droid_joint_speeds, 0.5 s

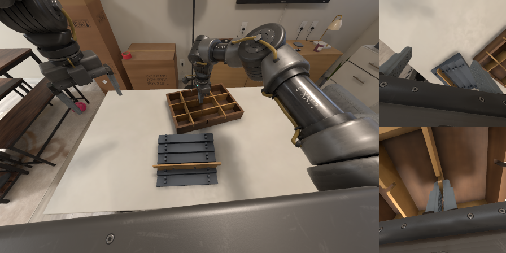R joints 100 -2 -128 50 -65 32 43, 663 -118 45, 0 0 -100, 98 21 0, 5. L joints 146 30 -126 119 -64 39 -151, 440 240 277, 0 0 -100, 60 -80 0, 110. Torso joints 670. Base. Camera 123 -6 537, 59 -5 -80, -9 -100 0

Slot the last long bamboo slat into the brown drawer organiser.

[0.07, 0.02, 0.03, 0.05, -0.04, 0.01, 0.01, 0.74, 0.01, 0.01, 0.00, 0.01, 0.00, 0.00, 0.00, 0.00, 0.000, 0.000, 0.000, 0.000]
